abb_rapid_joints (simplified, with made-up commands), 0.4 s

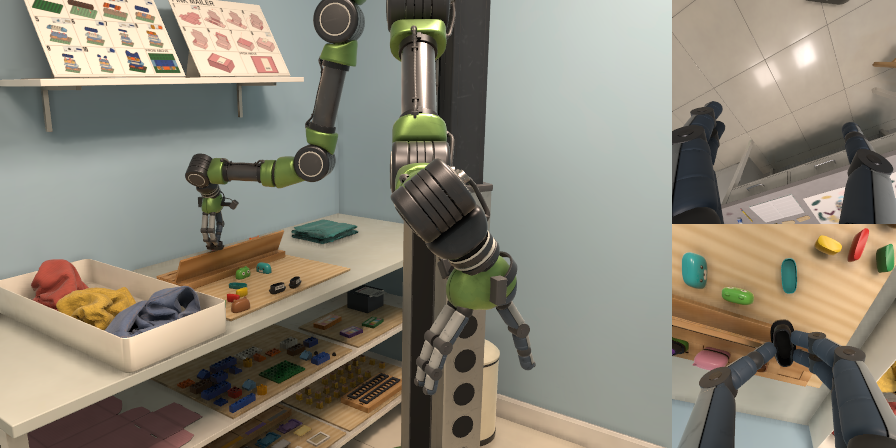R joints 32 6 86 -38 -92 -90, 400 -494 153, 1 2 -100, 55 84 2, 15, tips 0 -17 145, 12 15 146, -12 16 146. L joints 65 32 68 -39 -113 -76, 253 741 270, 0 0 -100, -100 0 0, 126, tips 0 75 145, 12 -74 147, -12 -74 147. Torso joints 815. Base. Camera 662 1355 632, -33 -92 -23, -94 34 -1
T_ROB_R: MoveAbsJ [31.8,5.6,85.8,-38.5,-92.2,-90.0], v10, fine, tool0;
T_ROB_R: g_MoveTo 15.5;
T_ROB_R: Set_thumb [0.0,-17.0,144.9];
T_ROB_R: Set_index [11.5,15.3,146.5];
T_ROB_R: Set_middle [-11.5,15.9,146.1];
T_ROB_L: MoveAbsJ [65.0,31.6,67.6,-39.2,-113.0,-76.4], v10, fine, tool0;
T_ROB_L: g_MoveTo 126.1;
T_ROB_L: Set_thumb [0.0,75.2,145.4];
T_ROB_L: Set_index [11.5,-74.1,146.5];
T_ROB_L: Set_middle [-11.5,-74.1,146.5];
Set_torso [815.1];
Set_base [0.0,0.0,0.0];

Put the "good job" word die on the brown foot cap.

T_ROB_R: MoveAbsJ [41.7,10.4,75.9,-24.1,-54.3,-139.1], v200, fine, tool0;
T_ROB_R: g_MoveTo 1.0;
T_ROB_R: Set_thumb [0.0,-7.2,141.7];
T_ROB_R: Set_index [11.5,6.7,143.7];
T_ROB_R: Set_middle [-11.5,9.6,143.9];
Set_base [0.0,0.1,0.0];
